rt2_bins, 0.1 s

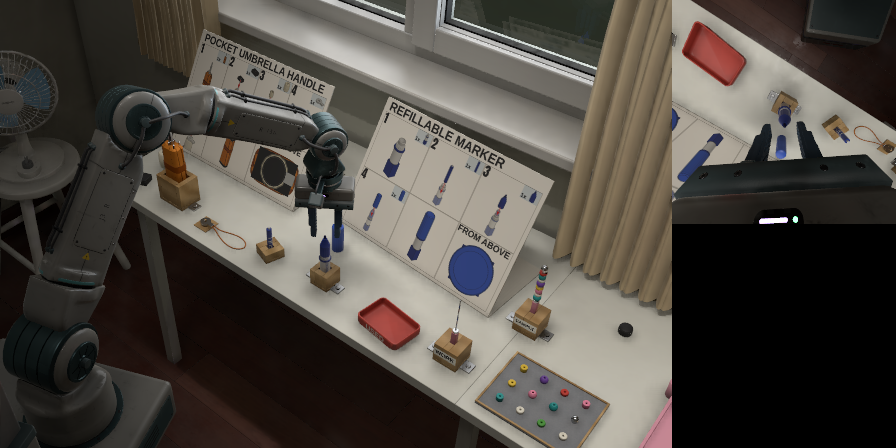R 540 -295 853, 1 0 -100, -21 98 -1, 35. Camera -590 -659 1887, 73 22 -65, 29 -96 0

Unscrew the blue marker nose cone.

0 128 128 119 128 128 117 175
